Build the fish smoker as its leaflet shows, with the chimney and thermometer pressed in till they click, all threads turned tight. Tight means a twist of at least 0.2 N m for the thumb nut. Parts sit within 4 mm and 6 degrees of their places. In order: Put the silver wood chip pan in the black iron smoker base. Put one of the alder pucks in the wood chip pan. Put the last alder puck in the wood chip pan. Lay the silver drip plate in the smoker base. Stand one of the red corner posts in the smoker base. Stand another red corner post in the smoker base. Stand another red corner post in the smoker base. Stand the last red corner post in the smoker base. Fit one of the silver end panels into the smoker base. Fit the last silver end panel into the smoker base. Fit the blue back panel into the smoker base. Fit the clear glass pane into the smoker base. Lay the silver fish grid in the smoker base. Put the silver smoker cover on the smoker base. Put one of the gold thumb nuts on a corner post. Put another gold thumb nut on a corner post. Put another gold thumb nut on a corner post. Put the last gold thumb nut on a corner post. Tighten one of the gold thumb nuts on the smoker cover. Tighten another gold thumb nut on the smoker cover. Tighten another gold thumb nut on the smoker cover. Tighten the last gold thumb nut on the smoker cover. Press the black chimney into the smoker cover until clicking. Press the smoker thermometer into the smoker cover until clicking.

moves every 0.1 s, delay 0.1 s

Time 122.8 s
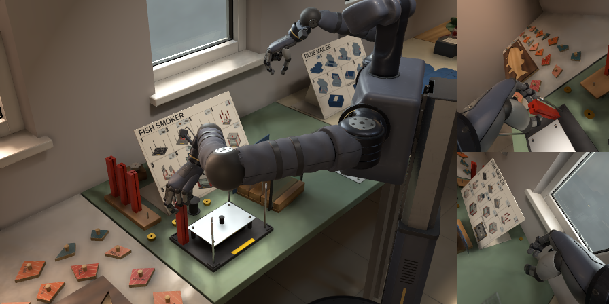C532 R544682683500600500402500519022t515528625i524565625m506566626r490540566l478539560e645653692 L464725543500600500575500566033t515477624i523429625m507429625r490460566l478461560e498656484

Lt500496500i500504500m500504500
hold
Li500504500m500504500
Lt500497500i500504500m500504500
Lt500497500i500504500m500504500
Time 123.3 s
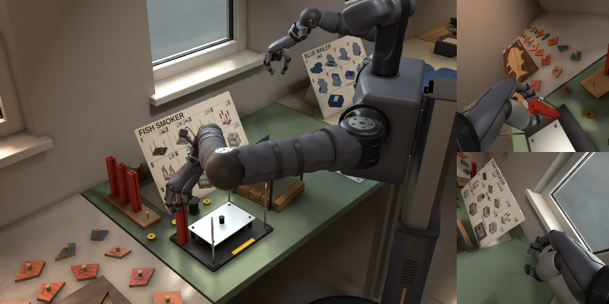C532 R544682683500600500402500519022t515528625i524565625m506566626r490540566l478539560e645653692 L464725543500600500575500566026t515473624i523433625m506433625r490460566l478461560e498656484

Lt500497500i500504500m500504500
Lt500501500i501500500m499500500
Lt501494498i500502499m500502499r500500499l501500499
Lt501487496i499505498m500505498r500500497l501500497
Lt502483495i499508498m500507497
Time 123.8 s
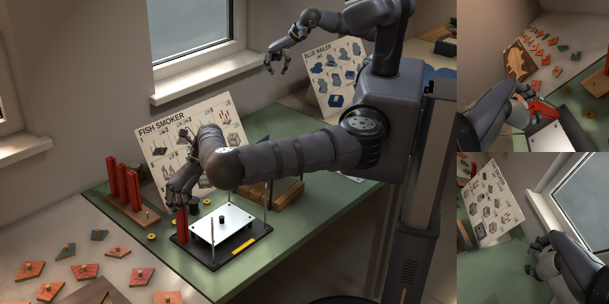C532 R544682683500600500402500519022t515528625i524565625m506566626r490540566l478539560e645653692 L464725543500600500575500566021t515472624i524436625m506436625r490460566l479461559e498656484

Li499508498r500500497
Lm499508497r500500497l500500498
Lr500500497l500500498
Lr500500497l501500498
Lt501485496r500500497l501499498
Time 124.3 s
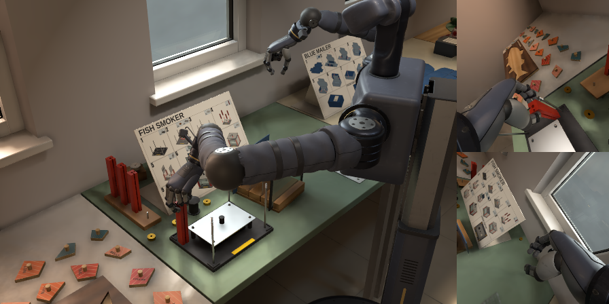C532 R543682683500600500402500519022t515528625i524565625m506566626r490540566l478539560e645653692 L464726543500600500575500566019t515470623i524437625m506436625r490460561l479460556e498656484

L500495500
L500485500r500499497l500500498
L500475500
L500469500l500500498
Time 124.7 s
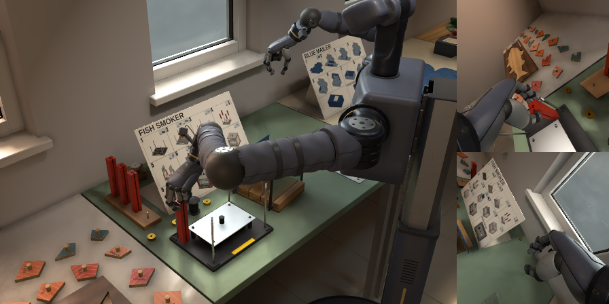C532 R543682683500600500402500519022t515528625i524565625m506566626r490540566l478539560e645653692 L463723543500600500575500566019t515470624i524436625m506436625r490460559l479460553e498655483

L502467498500502500500e503483494
L504465494500506500500r499499499l500499499e506482487
L505462489500510500500e510482479
L506458484500515499500e515482470
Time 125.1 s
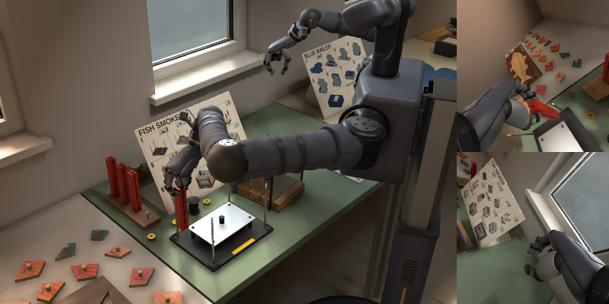C532 R543682684500600500402500519022t515528625i524565625m506566626r490540566l478539560e645653692 L464709542500600500578500563019t515470624i524436625m506436625r490459557l479460552e499648480

L505459483500516499500r500498499l500499499e517484469
L501464487501514499500
L493469495501508499500
L484473503501501499500
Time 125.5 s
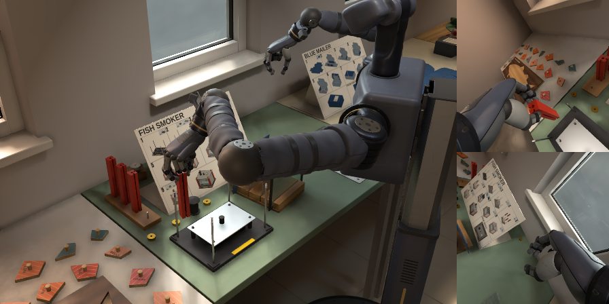C532 R544682683500600500402500519022t515528625i524565625m506566626r490540566l478539560e645653692 L466692536501600501589499545019t515470624i524436625m506436625r490457556l478458551e506642468

L480476512501494499500
L479477518501488499500
L484476520500485500500e488483535
L493474519499485501500e493476534
